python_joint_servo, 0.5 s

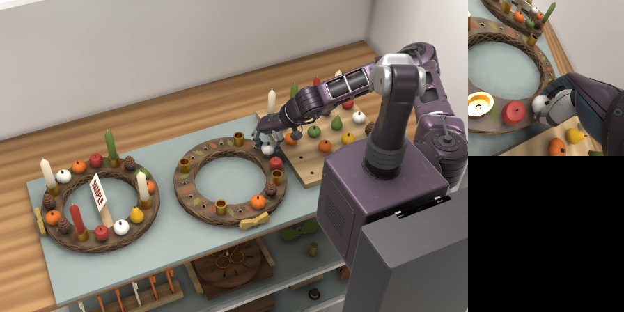R joints 90 33 -112 108 -127 40 -130, 488 -1 942, 1 0 -100, 71 71 0, 29, tips 12 18 104, 20 60 105, 5 60 105, -9 36 47, -18 35 43. Torso joints 715. Base. Camera -514 516 2074, 64 -27 -72, -40 -92 -1
arm.servo_j([1.573, 0.572, -1.954, 1.892, -2.215, 0.706, -2.275])
arm.gripper.move(0.029)
arm.move_thumb(0.012, 0.018, 0.104)
arm.move_index(0.020, 0.060, 0.105)
arm.move_middle(0.005, 0.060, 0.105)
arm.move_ring(-0.009, 0.036, 0.047)
arm.move_little(-0.018, 0.035, 0.043)
torso.move(0.715)
base.move(0.000, 0.000, 0.000)

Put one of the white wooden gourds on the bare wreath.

arm.servo_j([1.556, 0.571, -1.955, 1.887, -2.236, 0.701, -2.269])
arm.gripper.move(0.014)
arm.move_thumb(0.014, 0.037, 0.099)
arm.move_index(0.019, 0.049, 0.103)
arm.move_middle(0.005, 0.052, 0.102)
arm.move_little(-0.018, 0.036, 0.043)
